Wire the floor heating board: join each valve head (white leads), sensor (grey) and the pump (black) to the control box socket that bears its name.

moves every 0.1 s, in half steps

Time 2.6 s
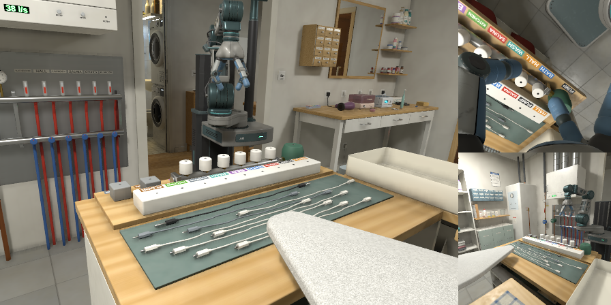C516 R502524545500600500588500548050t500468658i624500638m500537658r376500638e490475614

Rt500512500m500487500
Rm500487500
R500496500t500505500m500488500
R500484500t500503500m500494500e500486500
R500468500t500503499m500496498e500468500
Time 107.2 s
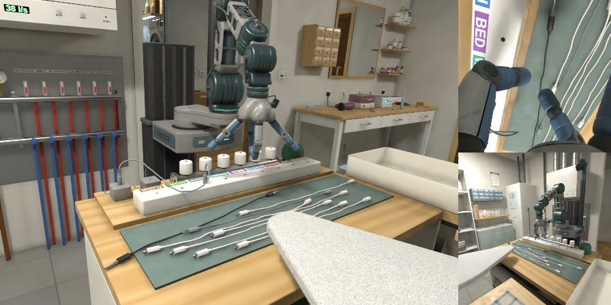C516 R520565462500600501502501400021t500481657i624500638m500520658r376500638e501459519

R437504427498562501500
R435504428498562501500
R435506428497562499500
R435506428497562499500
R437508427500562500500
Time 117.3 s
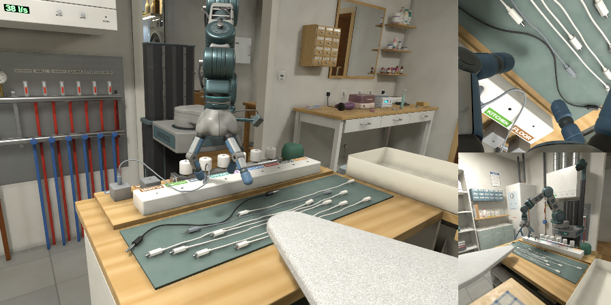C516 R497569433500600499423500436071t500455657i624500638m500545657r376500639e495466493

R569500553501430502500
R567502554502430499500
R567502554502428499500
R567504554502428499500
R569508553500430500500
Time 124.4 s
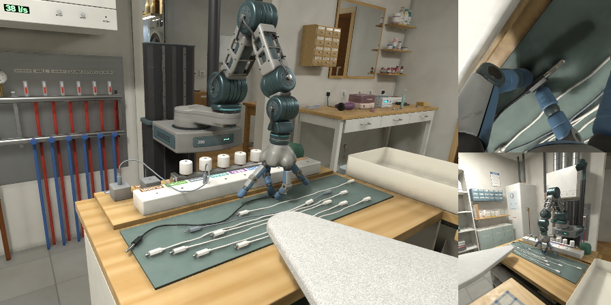C516 R540598468500600500548500412012t500484658i624500638m500515657r376500638e521471498

Rt500503498i495500504r505500505
Ri495500504m500497499r507500506
Ri495500504r504500503
Ri493500505
Ri494500505r503500502
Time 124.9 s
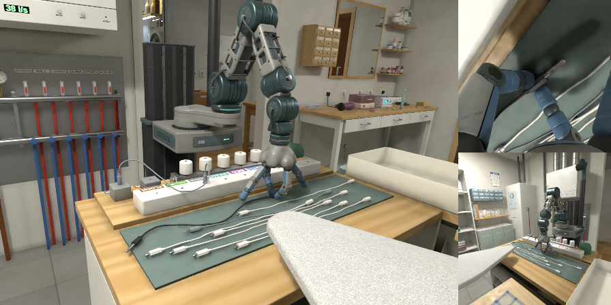C516 R540599467500600500548500412009t500486656i617500644m500513656r383500644e521471498

Ri495500504r505500504
hold
Ri499500500
hold
R500498500i499500500r499500499
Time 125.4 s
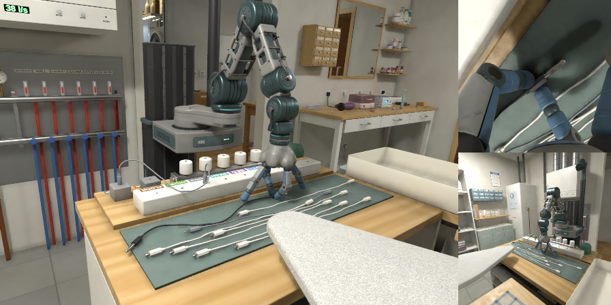C516 R540599467500600500548500412009t500486656i612500648m500513656r388500648e521471498

R500494500
R500482500m500497499r499500499
R500470500t500501500r501500501
R516466509
R547468527
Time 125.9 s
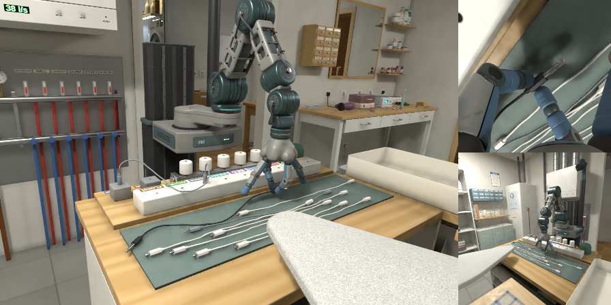C516 R541593468500600500548500412009t500486657i611500648m500513656r387500648e519468502

R574472542t500502499r499500499
R586472551r497500498
R589470554r498500498
R589470554
R589470554
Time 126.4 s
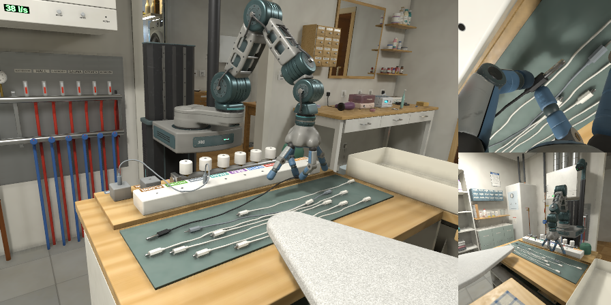C516 R563586481500600500548500412009t500486657i611500648m500513656r386500646e527467514

R589470554r503500502
R587468555e534506544
R586468558e536508543
R583468560
R580466562
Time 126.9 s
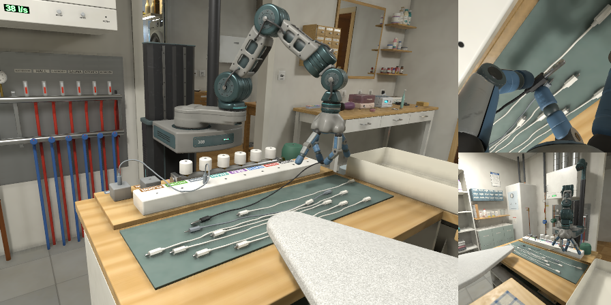C516 R586577496500600500548500412009t500486657i611500648m500513656r389500648e536469526

R546472556504494502500
R489482541508480509500
R436494516513472516500
R408506496514468517500
R402516483517466518500
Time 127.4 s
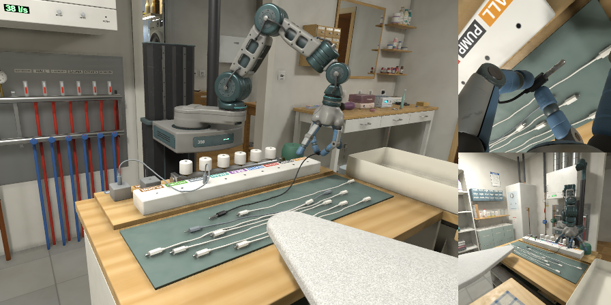C516 R581574504490599506562511422009t500486657i611500648m500513656r389500648e535467528

R402520479519466518500
R408520477518466517500
R416522479519468514500
R434524484516476513500
R456528488511484509500
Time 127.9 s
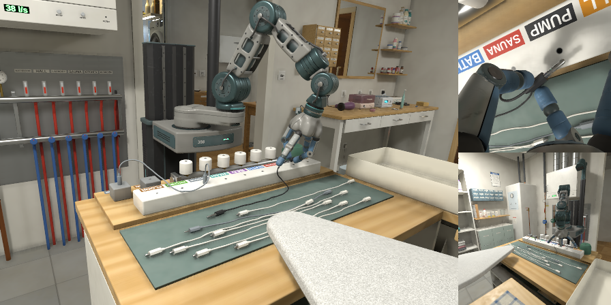C516 R557579499474595517579531447009t500486657i611500648m500513656r389500648e532468518

R479530494506492506500
R493528497
R499522498
R498516501
R497510502502502496500
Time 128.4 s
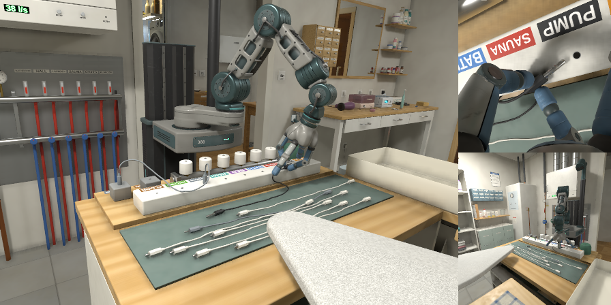C516 R555586499471594519580535450008t500486657i611500648m500513656r389500648e535470514

R496508501512504492500
R494510499520508487500
R495510496529512483500
R493510497534516480500
R492510496539516476500
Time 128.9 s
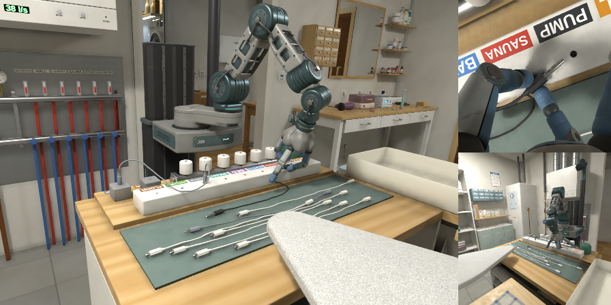C516 R554587498485591538580534450009t500485657i611500648m500512656r389500648e529472504

R493508497541516475500
R493508497538516477500
R497508499527512482500
hold
R501500502
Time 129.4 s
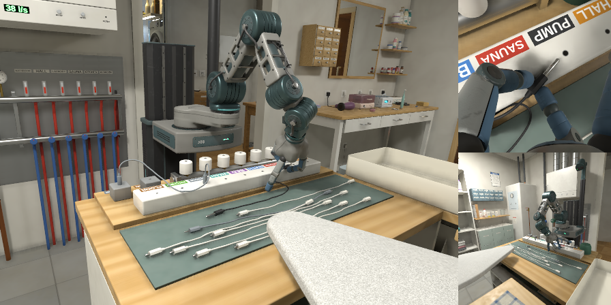C516 R553587498504579561580534451010t500485656i611500648m500514657r389500648e523479487

R503488501502502499500
R502484499
R501488497
hold
hold
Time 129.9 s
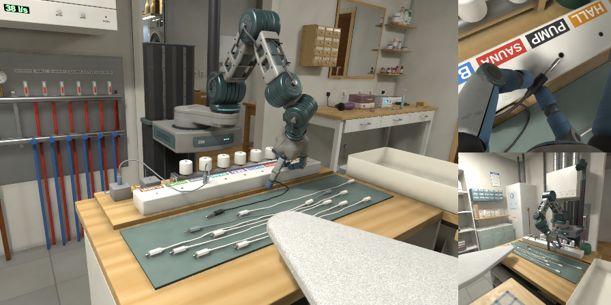C516 R554584497504579562580534450010t500485657i611500648m500514657r389500648e522478487

hold
R499464503499502503500t500503499m500494497
R501432504497504509500t500504499i497500502m500492496r504500502
R502428513488512525500t500505498i495500503m500491495r506500504
R506444520482520541500i494500504r507500504
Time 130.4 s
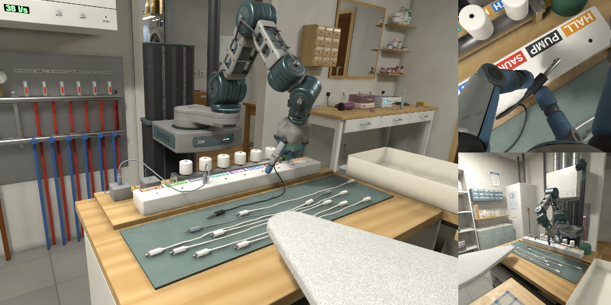C516 R554573499498582557572540443009t500486657i608500650m500513656r393500651e520472495

R510464522478526550500i494500504m500492496r508500504
R510482522475530553500i494500503r506500503
R508492523472530552500i493500504r506500503
R508496526468530550500
R509498525466530547500
